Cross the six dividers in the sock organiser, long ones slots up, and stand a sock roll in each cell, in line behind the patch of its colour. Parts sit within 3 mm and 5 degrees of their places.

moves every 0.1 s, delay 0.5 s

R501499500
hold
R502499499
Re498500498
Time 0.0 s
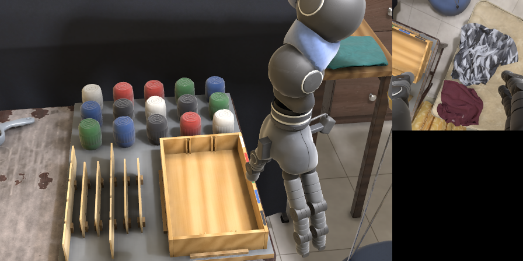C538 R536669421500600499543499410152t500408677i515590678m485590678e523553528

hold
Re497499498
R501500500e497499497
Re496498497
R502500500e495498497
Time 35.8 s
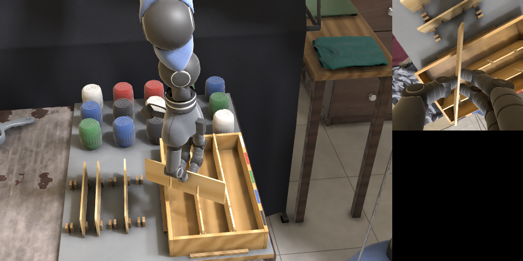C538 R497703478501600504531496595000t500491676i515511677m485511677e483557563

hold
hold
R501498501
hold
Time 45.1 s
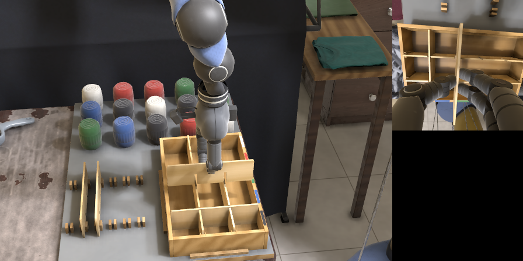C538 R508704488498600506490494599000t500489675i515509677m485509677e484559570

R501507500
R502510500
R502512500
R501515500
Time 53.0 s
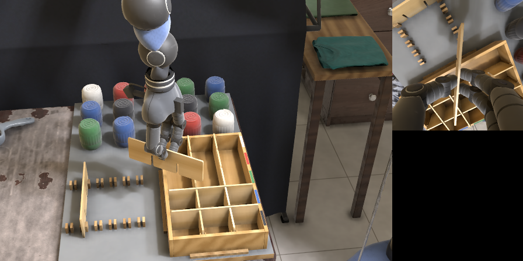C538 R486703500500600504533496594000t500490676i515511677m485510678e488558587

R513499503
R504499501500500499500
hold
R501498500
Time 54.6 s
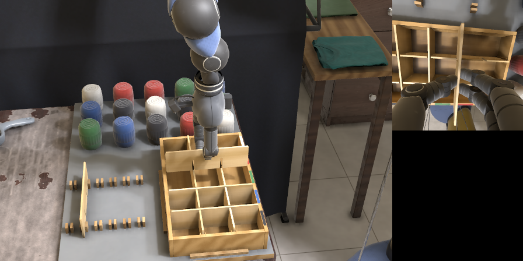C538 R506708504498600507489493599000t500490676i515511677m485510678e487561585

R501515501e499505493
R502511500
R501506500
hold
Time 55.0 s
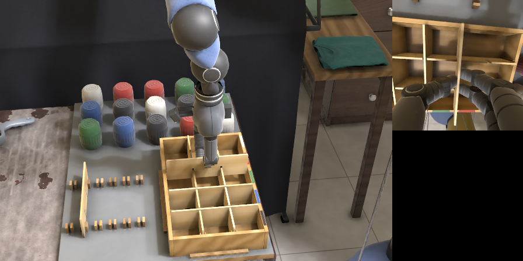C538 R506716504499600507489493599000t500490676i515511677m485510678e487564582

R502499500
hold
hold
R501498500t500516493i500487495m500486494
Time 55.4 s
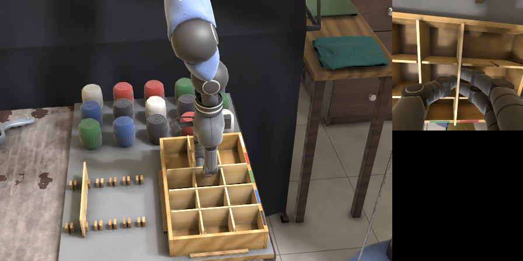C538 R506721504498600507489493599000t500490676i515511677m485510678e486566579

Rt500505498i500495498m500495498e501503505
Rt500499500i500501500m500501500
R501496501
R501487500t500499500i500501500m500501500
R499478499500501500500t500498500i500502500m500502500
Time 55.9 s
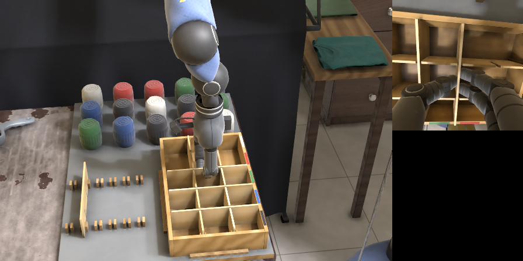C538 R506722504498600507489493599000t500490676i515511677m485510678e486566579

R485475496500505500500t500497499i500504499m500504499
R468477492500511500500t500497499
R459486491499520500500t500497500i500501500m500502500
R457496490499528500500t500497501i500501501m500501501
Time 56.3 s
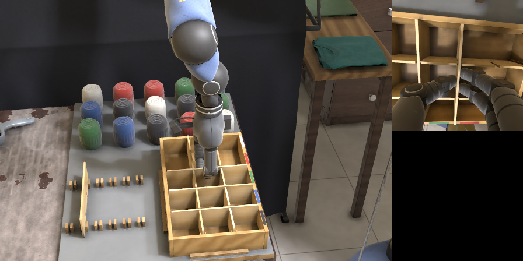C538 R506720504498600507489493599002t500488677i515512678m485512678e487566581

R457500490499532500500
R458500490498533501500e499501495
R460499491498533502500e499502495
R460499492498533502500e498503491
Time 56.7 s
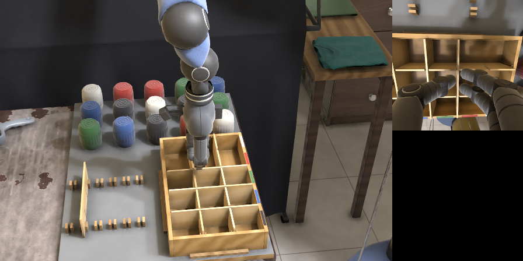C538 R496711502499600506502494600008t500485676i515516677m485515677e487562585

R460500491498533502500
R459499490499533502500
R459500491499533502500
R459500490499532502500
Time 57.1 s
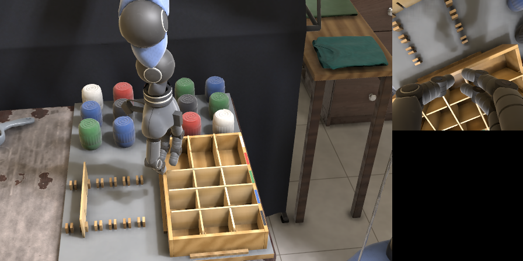C538 R477711497502600503549496587011t500483677i515516678m485516678e487563583

R458501491499529503500
R459502490499525503500
R469505493500515502500
R481507496500506501500e498505480
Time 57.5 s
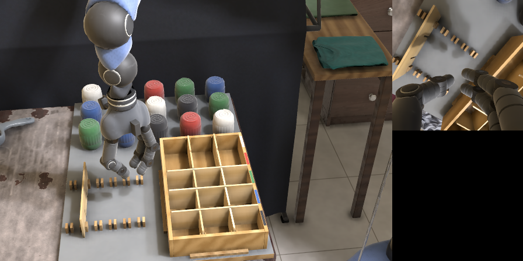C538 R458712493502600501585498552011t500483677i515516678m485516678e486565578

R491504498e499504488
Re500503495
R502498501500500501500
R502497500
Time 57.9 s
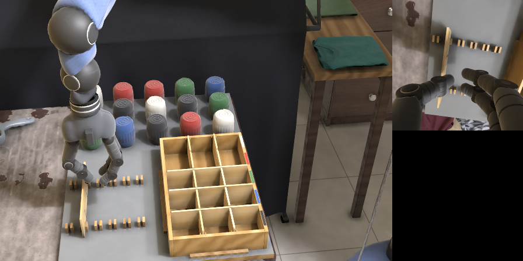C538 R440714489499600499599501513011t500482677i515516678m485516678e485569570

R502499500
R502506500501500500500
R502512500
R501513500501500500500
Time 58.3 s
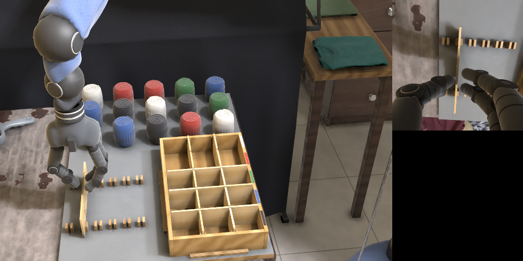C538 R436716489499600499599501510011t500482677i515516678m485516678e484569568

R501511501t500505500i500496500m500496500
R502506501m500495500
R502501501t500505500i500495500m500495500
Rt500505500i500495500m500495500
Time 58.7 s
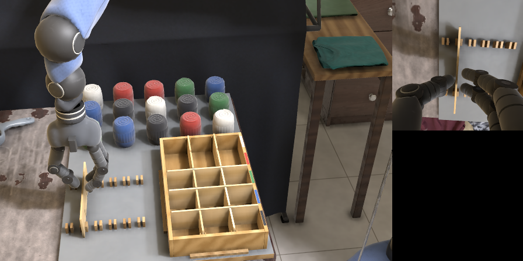C538 R436718488499600500599501510011t500482677i515516678m485516678e484570566

Rt500501500i500495500m500494500
Rt500502499i500499500m500499499
R501499500t500510495i500494497m500493496
Rt500520490i500488494m500487493
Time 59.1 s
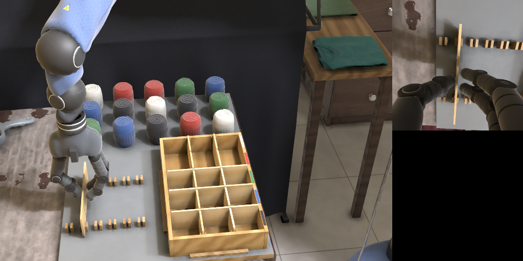C538 R436723489499600501599501510004t500486677i515513678m485513678e484572564

Rt500525487i500483491m500482491
R502497500t500523488i500483492
R502493500m500482492
R501488500
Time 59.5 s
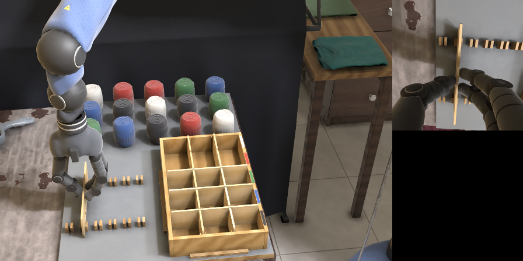C538 R436723489499600501599501510001t500487677i515511678m485511679e484572564

R501481500
R502473501
R503462501
R506456503500499500500e500482513
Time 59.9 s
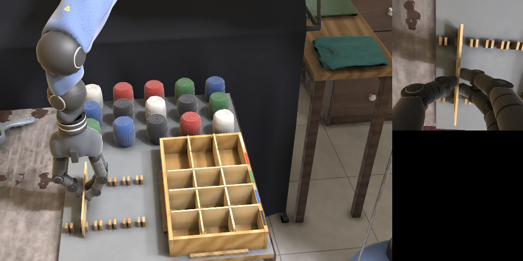C538 R436722489499600501599501510000t500490676i515510677m485510678e484572565

R522466510500494500500
R538481518501486499500
R544493521501477498500
R543499520501471498500
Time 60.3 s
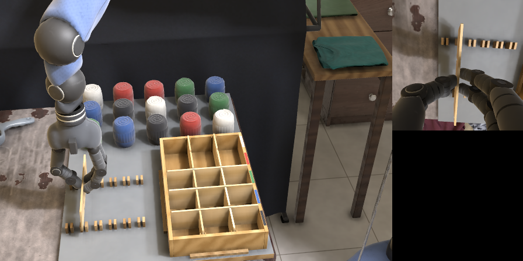C538 R436713489499600501599501510000t500490676i515510677m485510678e484567570

R542501520501468498500
R542501519501467497500
R542500519501467497500e504496515
R542500519501467498500
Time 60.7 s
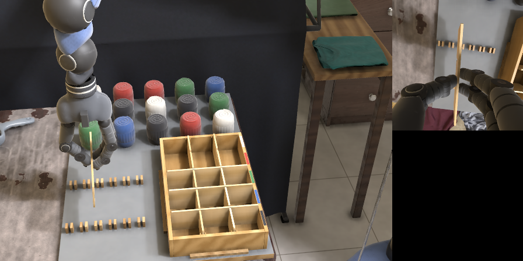C538 R447701494499600501597501525000t500490676i515510677m485510678e487561583

R541500519501468499500
R541500520502468499500
R541500519502468499500
R541500518502469499500
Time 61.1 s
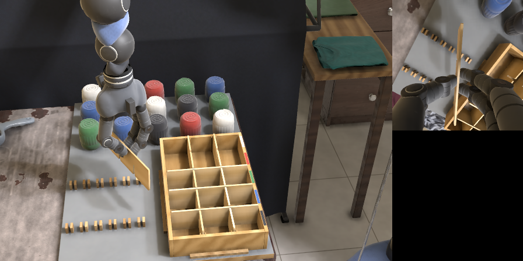C538 R465702502501600502573498568000t500490676i515510677m485510678e489560592

R542500520502472499500
R542500520502477499500
R534500516501486499500
R523500510500494499500e503498508
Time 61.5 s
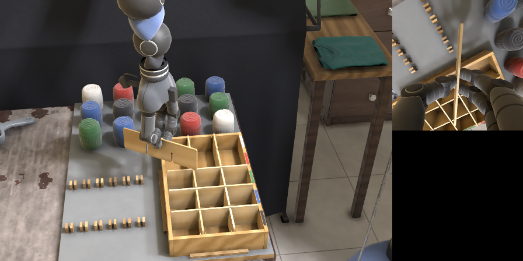C538 R483703511500600505531496595000t500490676i515510677m485510678e492559600

R512499505
hold
hold
hold
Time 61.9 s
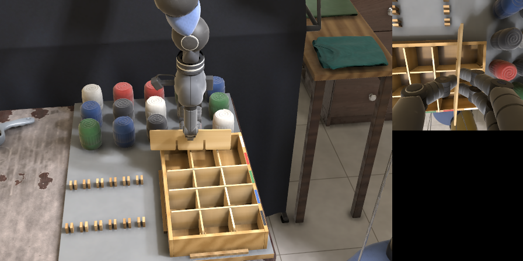C538 R500703519498600507493493599000t500490676i515510677m485510678e494560605

R502501499
R501504499499500501500
R501505499
R501505500
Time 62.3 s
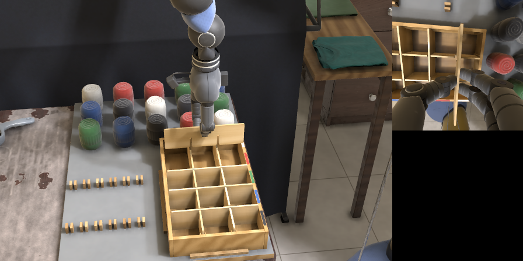C538 R504704521498600507490493599000t500490676i515510677m485510678e495560606

R502506500
R502507500
R501510500
R501512501
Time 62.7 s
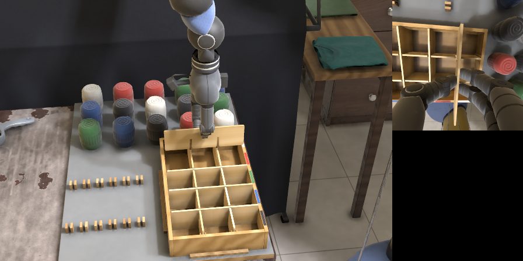C538 R504705521498600506490494599000t500490676i515510677m485510678e494560605

R501514501
R501516500
R501516500
R502515500
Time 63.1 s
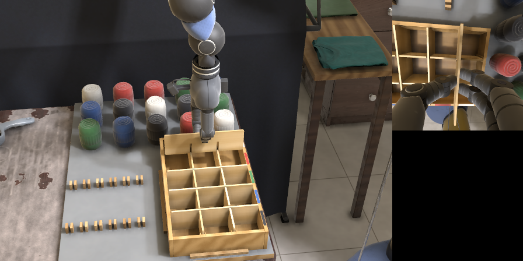C538 R504709520498600506490494599000t500490676i515510677m485510678e494561603

R502511500
R502507501
R502503501
hold
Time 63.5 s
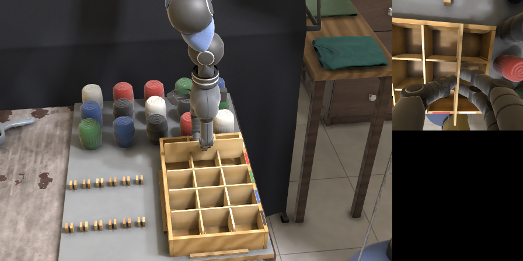C538 R504716520498600506490494599000t500490676i515510677m485510678e492564600

hold
hold
hold
R501498500t500511495i500491496m500491496
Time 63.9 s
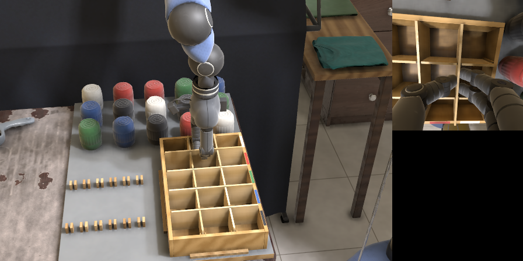C538 R504722521498600506490494599000t500490676i515510677m485510678e492565598

R501497500t500499500i500499500m500499500
Rt500499500i500501500m500501500
R501496500
R501488500t500500499i500502500m500502500e501495503
R500477502t500498500i500503500m500503500e503489511
R490470510500503500500t500487500i500513500m500512500
R479469521500507500500t500479500i500520500m500519500
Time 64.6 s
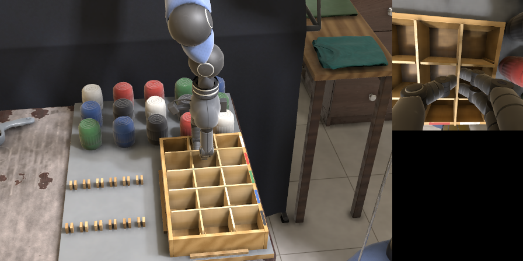C538 R504721521498600506490494599000t500488677i515511678m485511678e492565598

R469481529499512500500t500475500i500523500m500523500
R462493534499517500500t500483500i500517500m500517500
R459501536499520500500m500510500
R459502535499520500500
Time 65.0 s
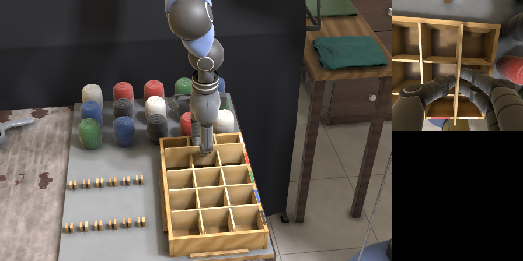C538 R503715521498600506490494599005t500486676i515514678m485513678e494561604

R460502535499520501500
R460501535498521501500
R461502537498521501500
R461502536499519502500
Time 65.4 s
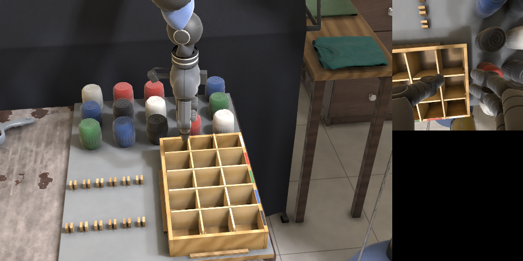C538 R489708535499600504512496599054t500461677i515537678m485536678e502558620

R461501534499517502500
R464501531499514501500
R473501524500508501500
R482500517
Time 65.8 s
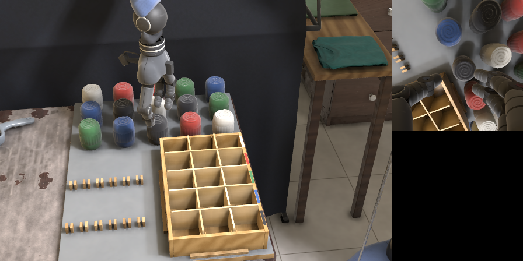C538 R470710551501600502542498591057t500459677i515539678m485539678e507557628

R492499509
R499498502500500501500
hold
R502498500
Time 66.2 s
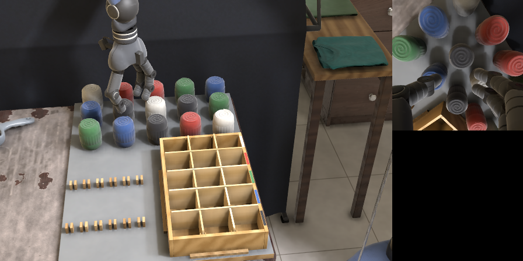C538 R453711565500600500562500578057t500459677i515539678m485539678e509556631

R502500500
R501507501
R501514502500500501500
R501514502
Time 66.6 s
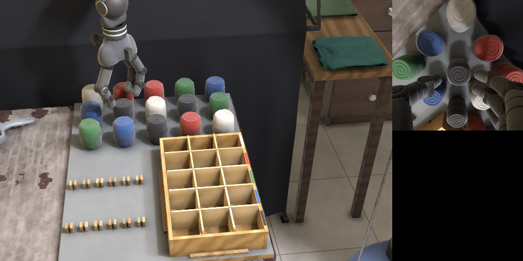C538 R450712568499600500563500578057t500459677i515539678m485539678e509556631

R502510501t500504500i500496500m500496500
R502505500t500505500i500495500m500495500
Rt500505500i500495500m500495500
Rt500505500i500495500m500495500
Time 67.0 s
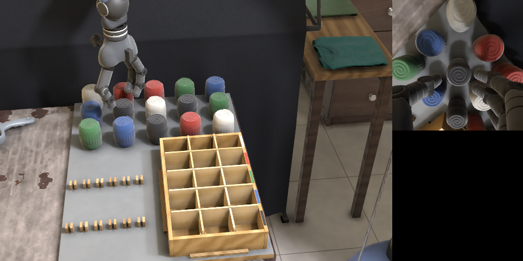C538 R450714569499600500563500578057t500459677i515539678m485539678e508557629

Rt500501500i500499500m500499500
Rt500503499i500498499m500497499
Rt500504499i500498499
Rt500505499i500497499m500496499
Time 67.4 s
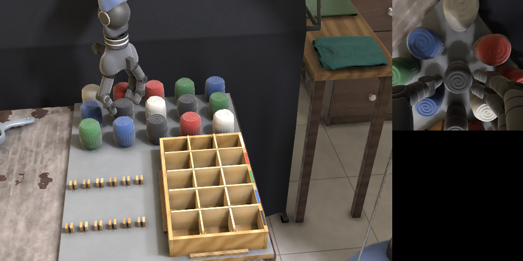C538 R450719569498600501563501578051t500463677i515536678m485535678e507557628

R502493500
R502487500
R502477500
R502466498
R504456492
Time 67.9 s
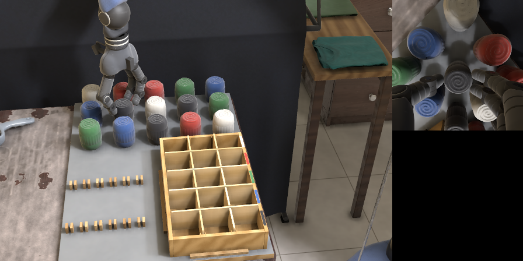C538 R450719569498600500563501578048t500464677i515534678m485534678e507557628

R508454484
R514464470
R519479457
R521491451
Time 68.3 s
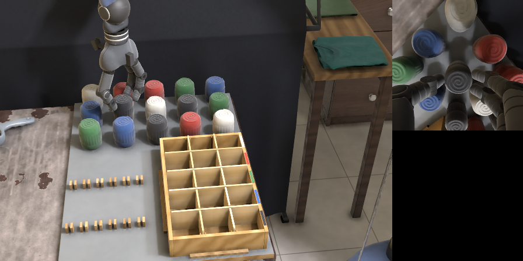C538 R450712569498600500563501578047t500464677i515534678m485534678e510555633

R522497450
R522499451
R523500451
R524499451
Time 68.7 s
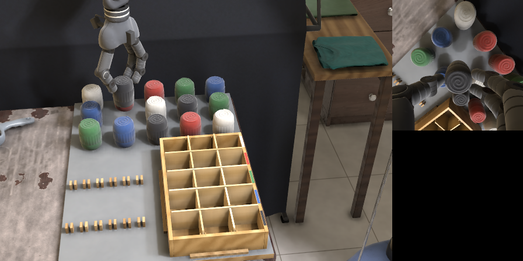C538 R454695559497600500563502578047t500465677i515534678m485534678e511554634

R523499451e479506463
R522499450
R522499447
R523500450
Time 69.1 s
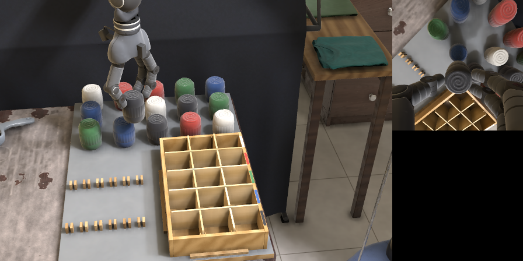C538 R463695537498600500563501578046t500465677i515534678m485534678e503557622

R523499451
R523499451
R523499451e486505453
R522499451
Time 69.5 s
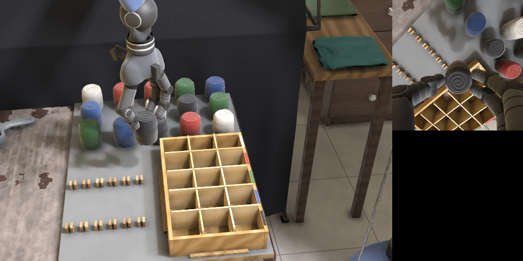C538 R472695514498600500563501578046t500465677i515534678m485533678e494559606

R522499451
R521500453
R520499456
R516499466
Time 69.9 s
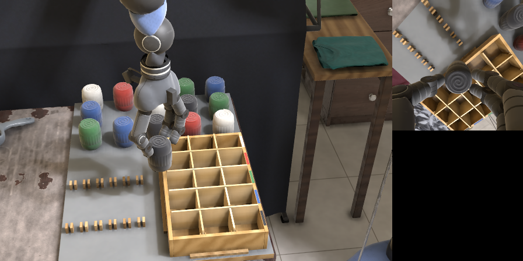C538 R482696492498600501563501578046t500465677i515534678m485533678e488562586

R511499477
R506498489
hold
R502498501
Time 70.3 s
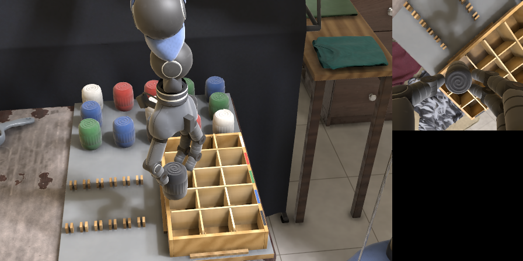C538 R490696470498600500563501578046t500465677i515534678m485533678e484565566

hold
hold
hold
R501505498
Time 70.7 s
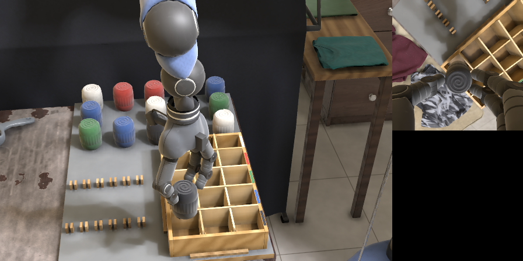C538 R494696462498600500563501578046t500465677i515534678m485533678e483566560

R501512497
R501520498e501509491
R501526499e501510492
R502528501
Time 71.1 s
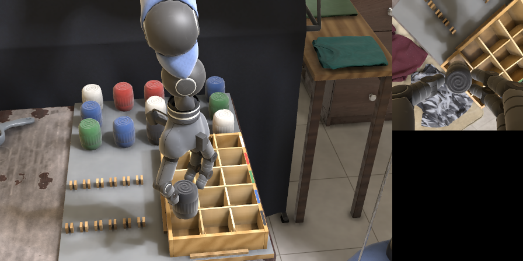C538 R494696462498600500563501578046t500465677i515534678m485533678e483566560

R501527501t500504499i500497500
R502519500
R502511501t500503499i500498500
R502504500t500501500i500499500m500499500
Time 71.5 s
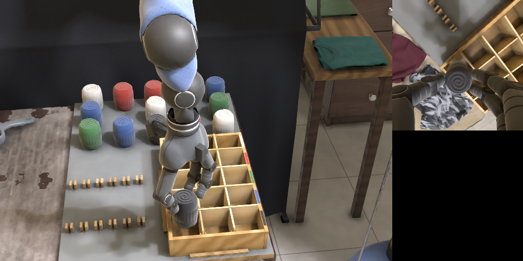C538 R494705461499600500563500578046t500465677i515533678m485533678e483570556

Rt500499500i500501500m500501500
Rt500497500i500503500m500502500
R501498501t500496500i500504500m500504500
Rt500496500i500505500m500504500
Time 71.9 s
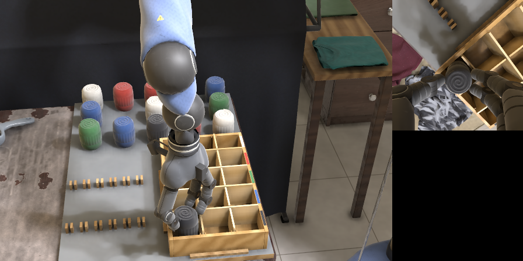C538 R494715461499600500563501578045t500466676i515533678m485533678e484574554

R501499500t500497500i500503500m500504500
hold
R501497500
R501488501
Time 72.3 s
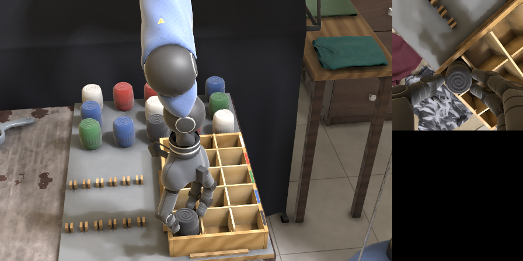C538 R494716461498600500563501578050t500463676i515535678m485535678e484575554

R501479504i500501500
R498478519
R494483535
R491491545e503488542
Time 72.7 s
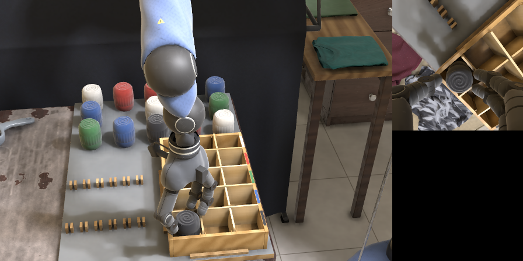C538 R494716461498600500563501578056t500460676i515538678m485539678e484575554

R490498548
R490501549
R491502549
R490501549
